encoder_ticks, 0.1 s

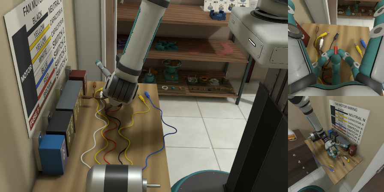R joints -27 65 95 121 -65 123, 541 26 53, 8 -83 -56, -63 39 -67, 85, tips 0 -119 127, 112 -36 129, 7 10 145, 12 -17 93, -13 -4 144. Torso joints 863. Base. Camera 492 847 556, -4 -85 -53, -100 1 7
1743,2786,3127,3428,1306,3450,85,0,-119,127,112,-36,129,7,10,145,12,-17,93,-13,-4,144,863,0,0,2048

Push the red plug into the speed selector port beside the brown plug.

1725,2764,3184,3339,1346,3471,82,0,-119,127,112,-36,129,2,6,141,12,-17,93,-8,-2,142,863,0,0,2048
